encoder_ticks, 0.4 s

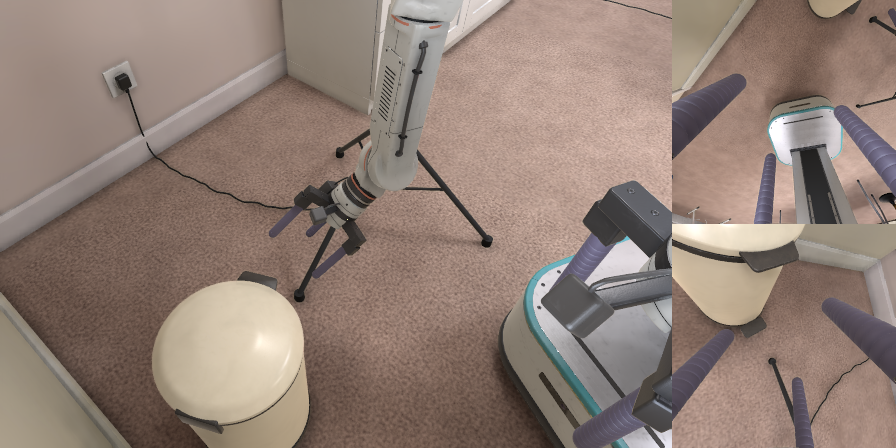R joints 85 28 6 82 -33 45 -93, 625 -428 347, 68 -5 -73, 70 -26 67, 116. L joints 148 -4 26 112 -5 -44 49, 512 45 740, 0 0 -100, 0 -100 0, 116. Torso joints 518. Camera 764 87 1075, -24 -58 -78, -93 37 1
3011,2363,2119,2977,1673,2559,986,116,3730,2001,2342,3321,1989,1542,2606,116,518

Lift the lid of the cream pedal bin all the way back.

2990,2357,2129,2940,1676,2540,1001,116,3730,2000,2342,3320,1989,1542,2607,116,518
